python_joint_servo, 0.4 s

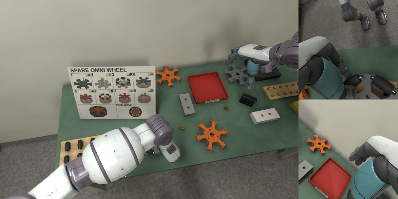R joints 104 62 -38 115 -112 98 -140, 704 -342 1104, 0 0 -100, 100 0 0, 119, tips 21 -14 152, 30 130 154, 6 130 155. L joints 127 38 -97 118 100 -72 -83, 599 24 854, 45 -2 -89, 82 39 41, 8, tips 22 -37 153, 24 -75 155, 9 -56 79. Torso joints 326. Base. Camera 396 148 1687, 48 -16 -86, -36 -93 -3
right.servo_j([1.816, 1.075, -0.670, 2.007, -1.959, 1.712, -2.439])
right.gripper.move(0.119)
right.move_thumb(0.021, -0.014, 0.152)
right.move_index(0.030, 0.130, 0.154)
right.move_middle(0.006, 0.130, 0.155)
left.servo_j([2.214, 0.666, -1.689, 2.063, 1.750, -1.253, -1.450])
left.gripper.move(0.008)
left.move_thumb(0.022, -0.037, 0.153)
left.move_index(0.024, -0.075, 0.155)
left.move_middle(0.009, -0.056, 0.079)
torso.move(0.326)
base.move(0.000, 0.000, 0.000)

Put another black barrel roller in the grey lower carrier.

left.servo_j([2.204, 0.669, -1.694, 2.067, 1.728, -1.242, -1.447])
left.gripper.move(0.000)
left.move_thumb(0.024, -0.049, 0.150)
left.move_index(0.026, -0.063, 0.151)
